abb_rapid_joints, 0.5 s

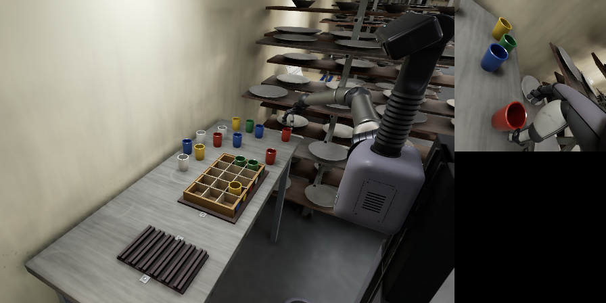R joints 148 69 -6 62 -69 -32 24, 448 -644 93, 0 0 -100, 71 -70 0, 62, tips 12 2 105, 20 77 106, 5 76 106, -8 34 55. Torso joints 769. Base. Camera 145 703 696, 38 -77 -50, -89 -46 4
MoveAbsJ [148.4,69.1,-6.2,62.0,-69.0,-31.6,24.3], vmax, fine, tool0;
g_MoveTo 62.1;
Set_thumb [12.2,1.8,104.7];
Set_index [19.8,76.6,105.6];
Set_middle [4.9,76.5,105.6];
Set_ring [-8.5,34.1,55.5];
Set_torso [768.8];
Set_base [0.0,0.0,0.0];

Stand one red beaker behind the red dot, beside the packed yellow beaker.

MoveAbsJ [138.7,69.3,-1.7,60.4,-67.3,-27.2,25.0], vmax, fine, tool0;
g_MoveTo 47.7;
Set_thumb [12.3,7.4,104.7];
Set_index [19.8,69.7,105.6];
Set_middle [5.7,66.8,105.6];
Set_ring [-8.5,34.1,55.6];
Set_base [0.0,0.2,0.0];
